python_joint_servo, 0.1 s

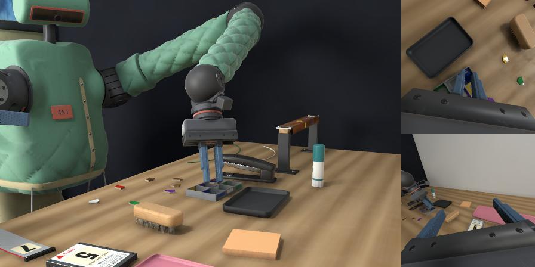R joints 9 42 35 123 -93 66 -29, 644 -536 201, 84 53 -9, 54 -83 17, 110. L joints 116 17 -117 105 93 -46 42, 749 -149 46, 29 -31 -91, -73 -69 1, 16. Torso joints 457. Camera 1185 -866 258, -54 83 -14, 84 54 -1
right.servo_j([0.151, 0.731, 0.609, 2.155, -1.617, 1.143, -0.505])
right.gripper.move(0.110)
left.servo_j([2.030, 0.290, -2.044, 1.835, 1.628, -0.801, 0.725])
left.gripper.move(0.016)
torso.move(0.457)

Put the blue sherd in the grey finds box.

left.servo_j([2.025, 0.289, -2.048, 1.836, 1.617, -0.797, 0.731])
left.gripper.move(0.013)
